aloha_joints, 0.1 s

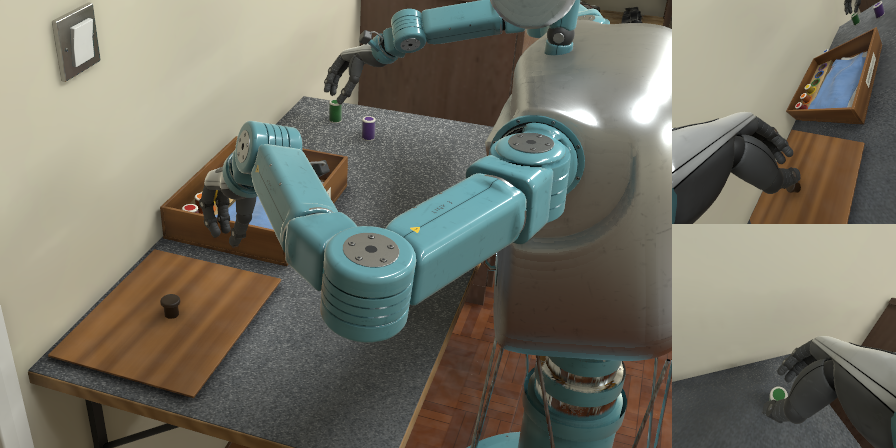R joints 83 74 -82 94 50 -41 94, 625 -450 69, 37 37 -85, 71 -70 0, 42, tips 15 18 125, 21 75 125, 4 75 126. L joints 101 74 -83 124 74 -56 23, 513 264 153, 10 0 -99, -85 51 -9, 18, tips 15 -31 124, 21 -64 125, 4 -64 125. Torso joints 201. Base. Camera -25 1221 845, 31 -79 -53, -93 -37 1
[1.758, 1.297, -1.450, 2.164, 1.293, -0.971, 0.396, 0.19, 0.015, -0.031, 0.124, 0.021, -0.064, 0.125, 0.004, -0.064, 0.125, 1.452, 1.297, -1.439, 1.639, 0.875, -0.717, 1.633, 0.44, 0.015, 0.018, 0.125, 0.021, 0.075, 0.125, 0.004, 0.075, 0.126, 0.201, 0.000, 0.000, 0.000]

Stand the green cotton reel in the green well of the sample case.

[1.758, 1.297, -1.450, 2.164, 1.293, -0.971, 0.396, 0.19, 0.015, -0.030, 0.124, 0.021, -0.064, 0.126, 0.004, -0.064, 0.125, 1.408, 1.280, -1.445, 1.615, 0.826, -0.677, 1.673, 0.44, 0.015, 0.018, 0.125, 0.021, 0.075, 0.125, 0.004, 0.075, 0.126, 0.201, 0.000, 0.000, 0.000]
